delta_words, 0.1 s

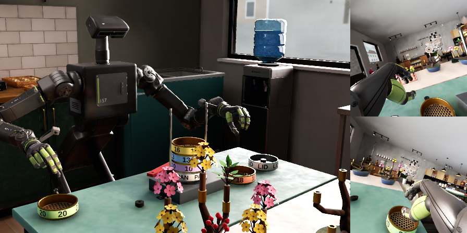R -378 467 1266, 60 66 -45, 19 -66 -73, 26, tips 15 26 124, 24 67 126, 6 67 125, -10 40 66, -21 40 59. L 261 404 1587, 17 67 -73, -56 67 49, 27, tips 15 -26 125, 24 -67 125, 6 -68 126, -10 -40 66, -21 -39 60. Base. Camera 587, 0 22 98, 100 -1 0

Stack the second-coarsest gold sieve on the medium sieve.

R down 24 tipaway 0 open 1t500500500i500500500m500500500r500500500l500500500 L left 11 down 27 near 9 tipaway 0 open 1t500500500i500500500m500500500r500500500l500500500 B500500500
